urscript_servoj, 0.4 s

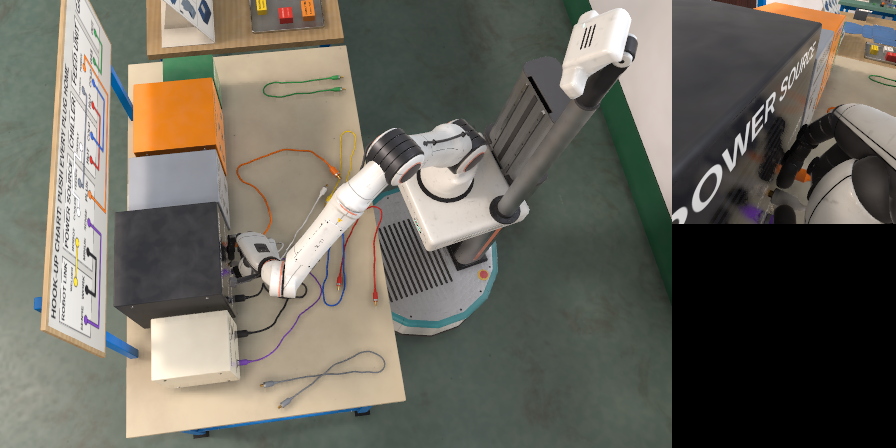R joints -19 41 93 143 -68 2, 728 41 111, 45 -7 -89, -15 -99 1, 6, tips 21 48 154, 30 87 158, 9 64 90, -14 61 80, -31 59 73. Torso joints 584. Base. Camera 660 604 1683, -15 -35 -93, -94 33 3
servoj([-0.3377, 0.7239, 1.6231, 2.4896, -1.1947, 0.0421])
rq_move(244)
set_thumb([0.021, 0.048, 0.154])
set_index([0.030, 0.087, 0.158])
set_middle([0.009, 0.064, 0.090])
set_ring([-0.014, 0.061, 0.080])
set_little([-0.031, 0.059, 0.073])
set_torso([0.584])
set_base([0.000, 0.000, 0.0000])

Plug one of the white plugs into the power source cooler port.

servoj([-0.3754, 0.6217, 1.7296, 2.5426, -1.2589, 0.1292])
rq_move(231)
set_thumb([0.024, 0.043, 0.155])
set_index([0.025, 0.091, 0.156])
set_middle([0.009, 0.062, 0.103])
set_ring([-0.014, 0.058, 0.089])
set_little([-0.031, 0.057, 0.080])
